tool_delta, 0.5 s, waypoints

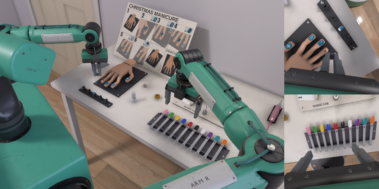R 147 651 657, -1 100 1, 81 1 -59, 110. L -210 706 943, -1 100 0, -100 0 -7, 11. Base. Camera 793, 0 67 75, 100 0 0

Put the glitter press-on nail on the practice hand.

R500500500 L493480501500500580498 B500500500
